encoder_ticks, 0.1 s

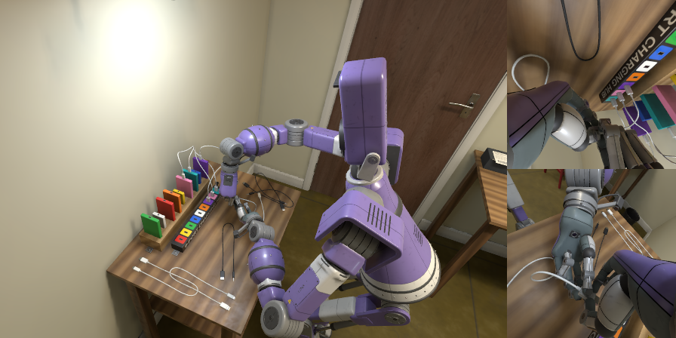R joints 105 22 -80 81 90 -81 -50, 519 -28 121, 9 -31 -95, -26 91 -32, 4, tips 19 33 106, 18 59 109, 6 45 63, -10 43 55. L joints 49 37 -56 118 9 -27 -138, 500 -27 126, 73 -60 31, -10 36 93, 2, tips 15 -39 123, 23 -55 125, 8 -56 124, -10 -41 58. Torso joints 397. Base. Camera 178 768 1049, 24 -71 -66, -92 -38 8
3244,2304,1139,2974,3075,1131,1485,4,19,33,106,18,59,109,6,45,63,-10,43,55,2609,2468,1409,3386,2148,1736,482,2,15,-39,123,23,-55,125,8,-56,124,-10,-41,58,397,0,0,2048

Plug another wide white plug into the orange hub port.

3244,2304,1139,2973,3076,1131,1485,4,19,32,106,18,60,109,6,44,63,-10,42,56,2609,2468,1409,3386,2148,1736,482,0,20,-75,103,20,-35,116,4,-38,114,-10,-42,57,397,0,0,2048
